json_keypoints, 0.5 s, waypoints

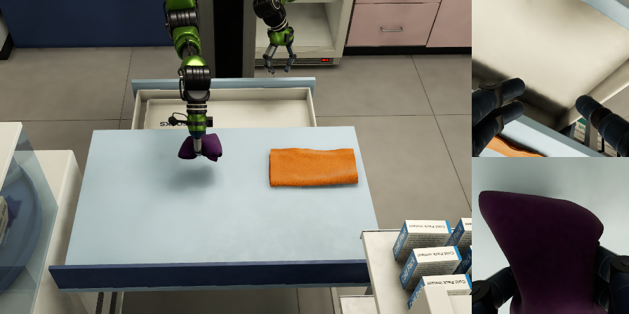R 687 -257 229, 1 0 -100, -97 23 -1, 10, tips 0 -13 146, 12 14 147, -12 15 147. L 340 102 202, 42 -15 -89, -14 96 -23, 45, tips 0 32 146, 12 -31 147, -12 -31 147. Base. Camera 1758 -389 1433, -64 15 -76, 22 97 0
{"right": {"points": [686.0, -256.6, 348.7, 701.6, -260.4, 228.8, 672.0, -253.5, 228.6], "thumb": [0.0, -13.0, 145.5], "index": [11.5, 14.0, 146.6], "middle": [-11.5, 14.9, 146.7]}, "left": {"points": [289.3, 120.1, 309.5, 335.1, 133.2, 194.6, 344.5, 70.2, 209.8], "thumb": [0.0, 31.7, 145.6], "index": [11.5, -30.9, 146.7], "middle": [-11.5, -30.9, 146.9]}, "base": [0.0, 0.0, 0.000]}

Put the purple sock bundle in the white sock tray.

{"right": {"points": [503.4, -298.1, 344.5, 513.2, -308.2, 224.5, 493.9, -288.7, 224.4], "thumb": [0.0, -11.8, 145.3], "index": [11.5, 12.0, 145.9], "middle": [-11.5, 13.1, 146.1]}, "left": {"points": [290.1, 120.0, 309.1, 335.9, 133.2, 194.2, 345.3, 70.1, 209.4], "thumb": [0.0, 32.2, 145.9], "index": [11.5, -30.7, 146.7], "middle": [-11.5, -30.6, 146.9]}, "base": [-0.1, 0.0, 0.000]}
